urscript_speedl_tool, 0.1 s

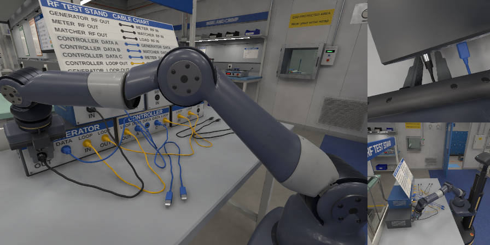R -392 262 444, -30 91 30, 70 -1 72, 25. Base. Camera 319, 1 33 94, 100 -2 0

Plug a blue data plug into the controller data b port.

speedl(in_tool([-0.005, 0.001, -0.003, -0.01, -0.02, -0.01]), a=5)
rq_move(198)
set_base([0.000, 0.000, 0.00])
